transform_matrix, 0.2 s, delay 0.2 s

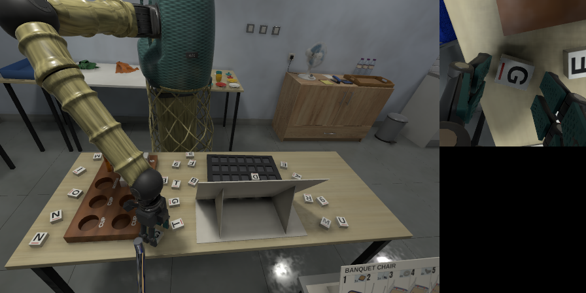R 790 -318 48, 0 1 -100, -69 72 0, 58. Base. Camera 1206 -333 705, -71 38 -59, 41 91 9
matrix: -0.722 -0.692 0.004 0.790 -0.692 0.722 0.011 -0.318 -0.011 0.005 -1.000 0.048; gripper: 0.058
base: 0.000 0.000 0.000

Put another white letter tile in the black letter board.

matrix: -0.722 -0.692 0.008 0.788 -0.692 0.722 0.000 -0.318 -0.006 -0.006 -1.000 0.036
